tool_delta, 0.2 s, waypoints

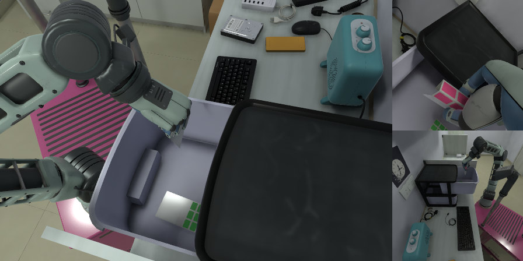R -85 460 275, -8 100 2, 95 8 -29, 0, tips 14 31 103, 15 42 104, 5 37 53, -8 36 47, -19 35 43. Camera 910, -9 87 49, 99 10 0

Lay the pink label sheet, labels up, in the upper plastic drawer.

R498495523500500500501t500505498i500496498m500500501r500500500l500500500
